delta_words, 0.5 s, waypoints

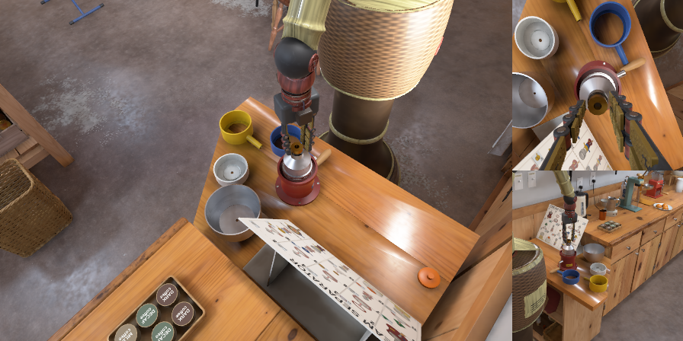R 28 702 536, 0 100 0, 92 0 38, 39. Base. Camera 921, -9 83 55, 99 11 0

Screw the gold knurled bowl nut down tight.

R right 0 ccw 64 B500500500
